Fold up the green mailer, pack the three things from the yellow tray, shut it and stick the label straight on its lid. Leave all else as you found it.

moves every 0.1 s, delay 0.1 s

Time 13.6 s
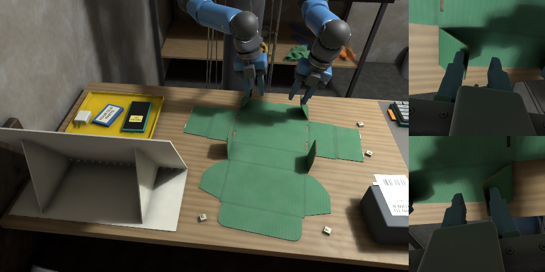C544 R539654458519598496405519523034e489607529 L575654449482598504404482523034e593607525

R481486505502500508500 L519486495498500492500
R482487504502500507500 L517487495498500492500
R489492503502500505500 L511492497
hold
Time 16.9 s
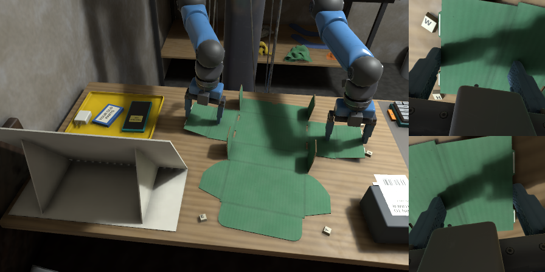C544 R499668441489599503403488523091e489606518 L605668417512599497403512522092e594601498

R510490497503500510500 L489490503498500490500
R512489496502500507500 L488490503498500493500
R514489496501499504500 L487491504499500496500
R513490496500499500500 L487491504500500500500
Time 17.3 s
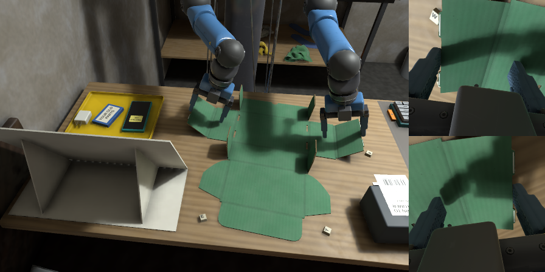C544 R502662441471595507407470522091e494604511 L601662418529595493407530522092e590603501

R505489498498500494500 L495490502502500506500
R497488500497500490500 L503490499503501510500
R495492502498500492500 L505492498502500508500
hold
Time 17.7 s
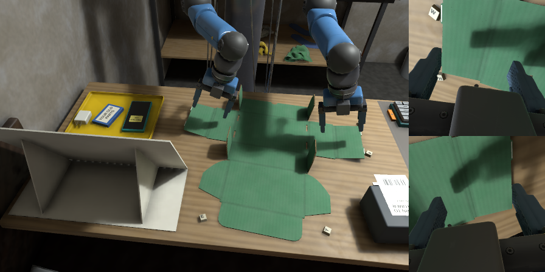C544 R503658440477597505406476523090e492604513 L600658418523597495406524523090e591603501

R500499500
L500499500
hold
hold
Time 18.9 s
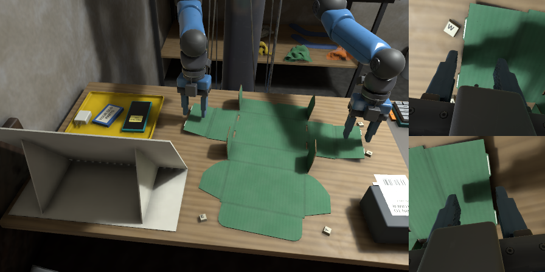C544 R491667443500599486403503523050e485607531 L612666415493599487403496522050e599602500

R505508498 L495508501
R507502498 L492503502
R506495499 L493496502
R505490499 L494490502
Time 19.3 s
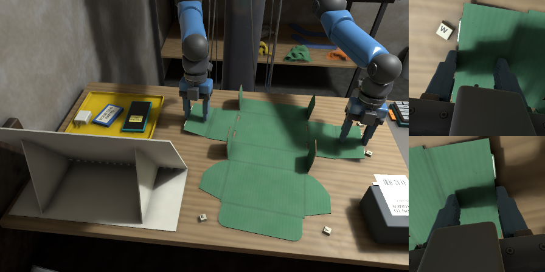C544 R493668442499599486403502523051e486607530 L610668415494599487403497522052e598602501

R507486498 L493487503
R509484498 L491486503
R512484497 L488485504
R514484496 L485485504
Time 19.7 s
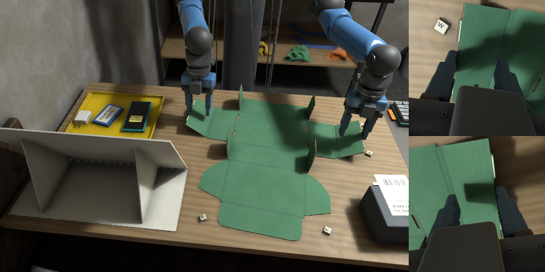C544 R496661442499599486403502523051e486607529 L607661416494599487403498522052e597603502

R518486495499499497500 L482487505501500503500
R519490495499499495500 L482491505501501505500
R514495497 L488496503
L495499501501500502500
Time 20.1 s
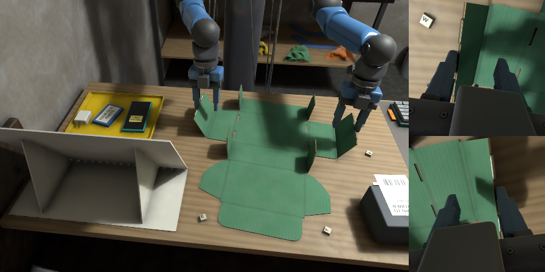C544 R502656440502599485403505523050e487607527 L601656417491599487403494523051e596603504

R502500499
hold
R501500500500500499460 L499501501500500500460
R501500500500500499460 L499501501500500500460
R500500500500500499460 L499500501500500500460
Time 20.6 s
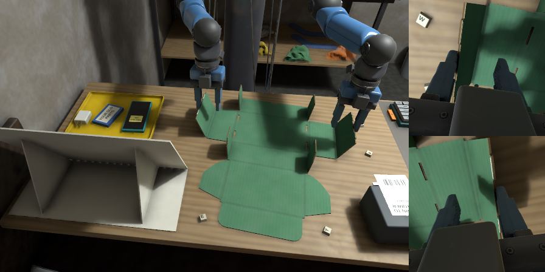C544 R503656440503599485403506523050e487607527 L600656417491599487403494523051e596603504

L499500500500500501460
R501500500500500500460 L499501500501500501472
hold
L500500500500500500500
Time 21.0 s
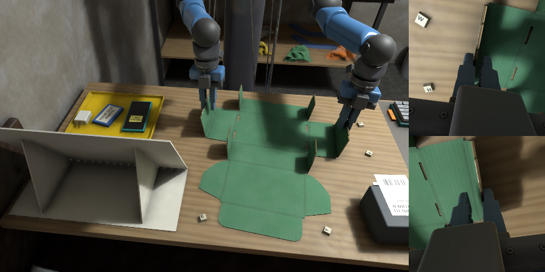C544 R503656440503599485403507523010e487607527 L600656417490599488403493523003e596603503

hold
R500500500500500501500 L500500500499500498500
R503501500502500508500 L497500501498500492500
R507500499503500515500 L493500501496500485500
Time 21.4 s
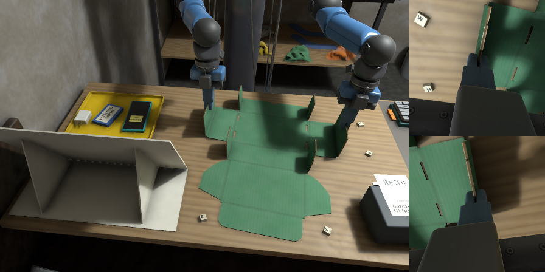C544 R503656440502599486403505523002e487607525 L600657417492599488403495523002e595604505

R509499498504500518500 L492499502496500482500
R509498497504500517500 L491498502496500483500
R509498497504500517500 L491499502496500483500
R509498498504500517500 L491498502496500483500
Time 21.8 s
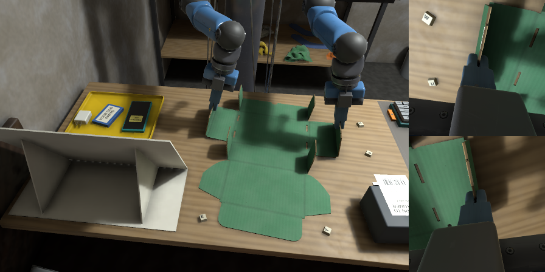C544 R507656439475596492405477522002e493605517 L596656418519596481405523522002e591605509

R509495498504500515500 L491495502496500485500
R508491498503500512500 L491491502497500489500
R507486499501500504500 L493486502
R506483499499500497500 L495483502501500503500
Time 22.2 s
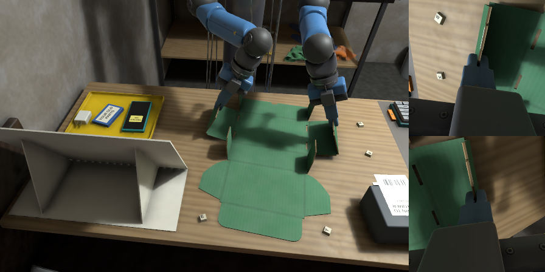C544 R511653438455589497412456521002e499603510 L593653419538589477412543520002e588605510

R504481499498500491500 L496481501502500509500
R503480499497500487500 L496480501503500513500
R506481499497500488500 L494481502503500512500
R510484498498500492500 L490484503502500508500
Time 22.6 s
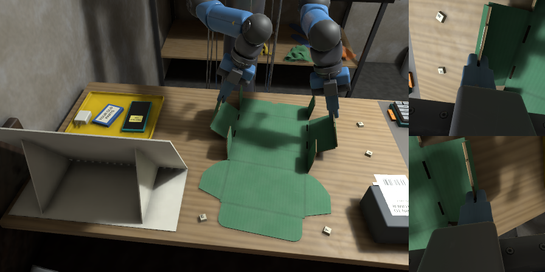C544 R512645438468594493407470522002e496604512 L591645419525595480407530522002e589605508

R513487497500500498500 L487488503500500502500
R513491496500500500500 L487491503
R501498500499500493500 L500497500501500507500
R486504504496500484500 L514503496504500516500
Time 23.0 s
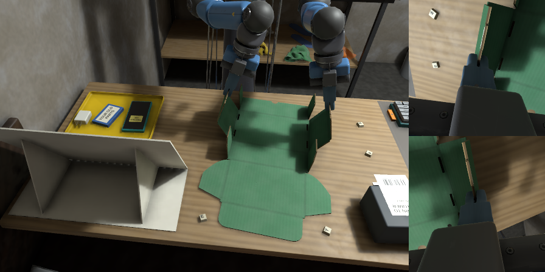C544 R517640437471595492406473522002e498603510 L586640421523595480406527522002e588604508

R477508506495500478500 L522508494505500522500
R475511507494500477500 L524511495506500523500
R476514507494500477500 L524513495505500523500
R480514505495500480500 L521513495505500521500
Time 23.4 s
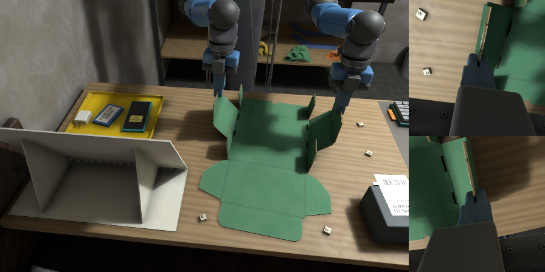C544 R507644439505599485403508522002e487607525 L596644418489599489403492523002e596603502

R489508503497500488500 L512508497503500512500
L504503499
hold
R499500500500500501500
